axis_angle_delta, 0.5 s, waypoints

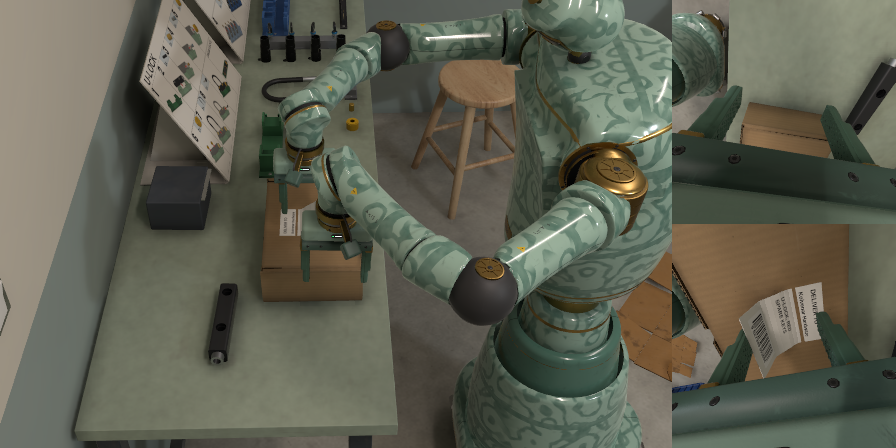R 550 21 979, 3 0 -100, 100 1 3, 66. L 497 240 1018, 4 0 -100, 100 -1 4, 85. Base. Camera 503 1275 2058, -1 -74 -67, -100 2 -1

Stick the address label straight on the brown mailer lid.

right position: -1.1 -1.1 0.6; rotation: 0.00 -0.07 -1.00 0.7; gripper: 9.5
left position: 0.0 0.0 0.0
base: 0.0 0.0 0.0
